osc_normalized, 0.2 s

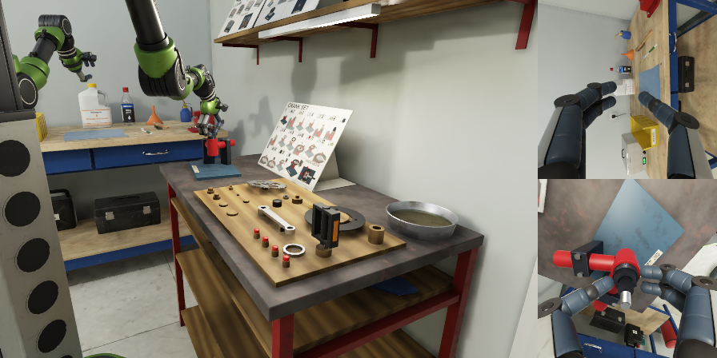R 667 -93 994, -1 0 -100, -98 19 1, 32, tips 0 -25 130, 12 23 130, -12 24 130. L 610 413 1241, 90 33 -30, -29 -10 -95, 30, tips 0 24 145, 12 -23 146, -12 -23 146. Base. Camera -504 -705 1223, 91 29 -30, 31 -95 1

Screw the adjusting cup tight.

[0.002, -0.003, -0.008, -0.003, -0.004, 0.074, 0.59, 0.000, 0.000, 0.000, 0.000, -0.008, 0.000, 0.000, -0.012, 0.000, 0.001, -0.003, 0.001, 0.000, 0.000, 0.000, 0.52, 0.000, 0.000, 0.000, 0.000, 0.000, 0.000, 0.000, 0.000, 0.000, 0.000, 0.000, 0.000]
